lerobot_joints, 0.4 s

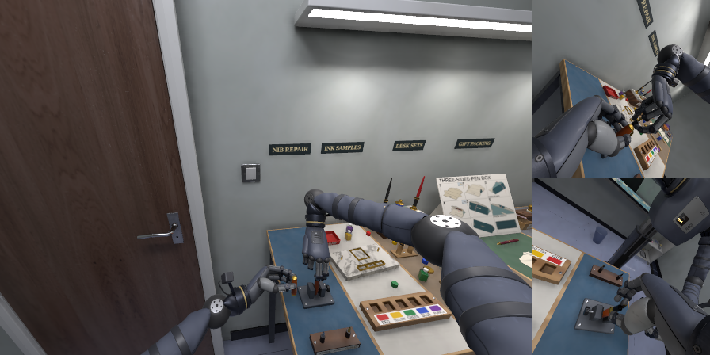R joints 94 34 -105 62 125 -106 -133, 532 -253 113, 0 0 -100, -95 31 0, 17, tips 20 31 124, 24 63 125, 7 62 124, -10 42 58, -22 40 53. L joints 39 16 -61 84 113 -17 16, 519 -162 106, -29 -96 -5, -96 29 0, 12, tips 15 -32 124, 22 -58 125, 4 -59 125, -13 -58 121, -27 -55 109. Torso joints 723. Base. Camera 142 -16 594, 92 -17 -36, -18 -98 0
{"right_j1.pos": 94.2, "right_j2.pos": 33.8, "right_j3.pos": -105.5, "right_j4.pos": 62.5, "right_j5.pos": 125.5, "right_j6.pos": -106.3, "right_j7.pos": -133.3, "right_grip.pos": 17, "right_thumb_x.pos": 19.7, "right_thumb_y.pos": 30.8, "right_thumb_z.pos": 124.1, "right_index_x.pos": 24.5, "right_index_y.pos": 63.4, "right_index_z.pos": 124.9, "right_middle_x.pos": 6.7, "right_middle_y.pos": 61.5, "right_middle_z.pos": 124.2, "right_ring_x.pos": -10.4, "right_ring_y.pos": 41.6, "right_ring_z.pos": 57.7, "right_little_x.pos": -22.0, "right_little_y.pos": 40.2, "right_little_z.pos": 52.9, "left_j1.pos": 39.2, "left_j2.pos": 15.7, "left_j3.pos": -60.6, "left_j4.pos": 84.2, "left_j5.pos": 112.9, "left_j6.pos": -16.6, "left_j7.pos": 16.3, "left_grip.pos": 12, "left_thumb_x.pos": 15.3, "left_thumb_y.pos": -32.0, "left_thumb_z.pos": 124.4, "left_index_x.pos": 21.5, "left_index_y.pos": -58.3, "left_index_z.pos": 125.1, "left_middle_x.pos": 4.1, "left_middle_y.pos": -59.1, "left_middle_z.pos": 125.1, "left_ring_x.pos": -12.5, "left_ring_y.pos": -57.6, "left_ring_z.pos": 121.4, "left_little_x.pos": -27.1, "left_little_y.pos": -55.3, "left_little_z.pos": 109.5, "t1.pos": 723.0, "forward.pos": 0.0, "left.pos": 0.0, "turn_left.pos": 0.0}

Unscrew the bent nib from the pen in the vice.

{"right_j1.pos": 95.8, "right_j2.pos": 49.0, "right_j3.pos": -105.5, "right_j4.pos": 76.2, "right_j5.pos": 133.9, "right_j6.pos": -79.3, "right_j7.pos": -91.5, "right_grip.pos": 21, "right_thumb_x.pos": 15.7, "right_thumb_y.pos": 28.8, "right_thumb_z.pos": 124.1, "right_index_x.pos": 23.7, "right_index_y.pos": 64.1, "right_index_z.pos": 124.9, "right_middle_x.pos": 6.7, "right_middle_y.pos": 64.5, "right_middle_z.pos": 125.2, "right_ring_x.pos": -10.3, "right_ring_y.pos": 40.8, "right_ring_z.pos": 64.0, "right_little_x.pos": -21.5, "right_little_y.pos": 39.1, "right_little_z.pos": 57.9, "left_j1.pos": 39.5, "left_j2.pos": 15.9, "left_j3.pos": -60.9, "left_j4.pos": 84.5, "left_j5.pos": 112.8, "left_j6.pos": -16.4, "left_j7.pos": 16.9, "left_grip.pos": 0, "left_thumb_x.pos": 15.4, "left_thumb_y.pos": -44.1, "left_thumb_z.pos": 121.3, "left_index_x.pos": 20.1, "left_index_y.pos": -51.4, "left_index_z.pos": 122.3, "left_middle_x.pos": 4.3, "left_middle_y.pos": -56.1, "left_middle_z.pos": 123.9, "left_ring_x.pos": -12.6, "left_ring_y.pos": -56.2, "left_ring_z.pos": 120.9, "left_little_x.pos": -27.0, "left_little_y.pos": -55.3, "left_little_z.pos": 109.5, "t1.pos": 721.0, "forward.pos": 0.0, "left.pos": 0.0, "turn_left.pos": 0.0}
